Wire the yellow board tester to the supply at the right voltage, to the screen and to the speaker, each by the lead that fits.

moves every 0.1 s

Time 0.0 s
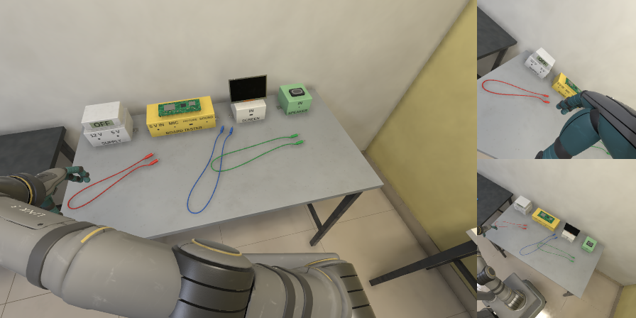C553 R413607305500600500499500600081t513490603i518589604m503590605e492566258 E500553

R501499501
R501497501
R501493501e500493500
R501488501e500489500
R501488501e500487500
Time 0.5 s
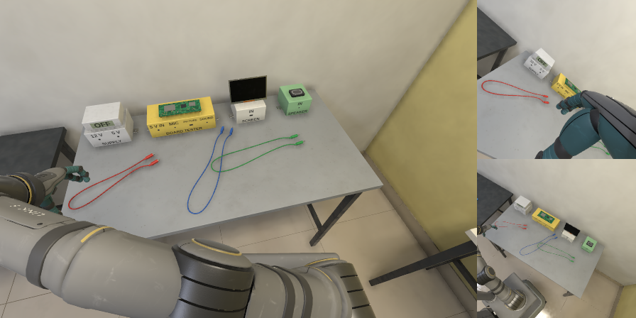C552 R413605309500600500499500600081t513490603i518589604m503590605e492565262 E500553

Re500492500
hold
hold
hold
hold
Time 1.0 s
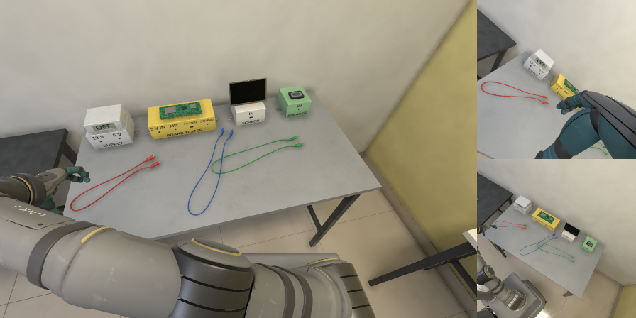C552 R413606307500600500499500600081t513490603i518589604m503590605e492565260 E500553

B507502506
B520506516
B535510528
B546514538
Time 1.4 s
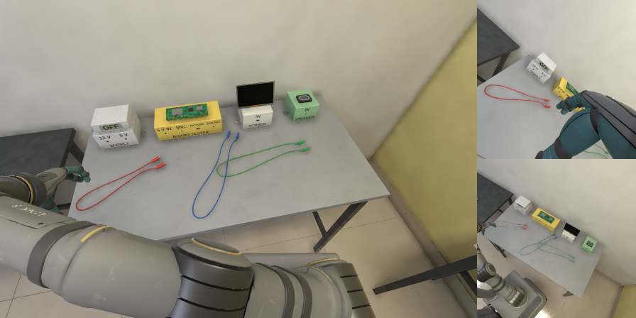C553 R411603306500600500499500600081t513490603i518589604m503590605e490563260 E500553

B553517544
R501499500 B555518545
B552516543
B544513537
